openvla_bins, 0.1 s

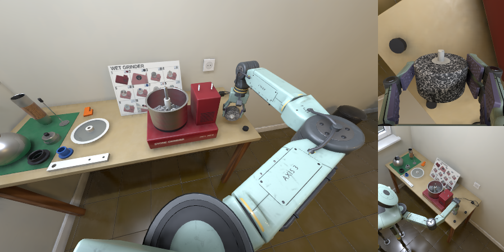R 244 -69 710, 0 68 74, -97 -18 17, 79. Base. Head 8 47. Camera 1344, 0 -68 -73

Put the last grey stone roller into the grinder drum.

128 115 115 129 130 132 143 128 128 128 128 128
